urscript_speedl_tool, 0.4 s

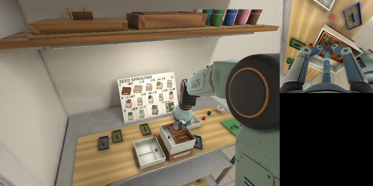R 202 525 461, -2 100 8, 29 8 -95, 2, tips 0 -10 146, 7 5 144, -6 5 144. Base. Head -16 34. Camera 662, 0 56 83, 100 0 0

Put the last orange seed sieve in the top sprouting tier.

speedl(in_tool([0.002, 0.005, 0.030, 0.00, 0.00, 0.00]), a=5)
rq_move(255)
set_thumb([0.000, -0.005, 0.002])
set_index([0.006, 0.002, 0.002])
set_middle([-0.004, 0.002, 0.003])
set_base([0.000, 0.000, 0.000])
set_head([0.00, 0.00])
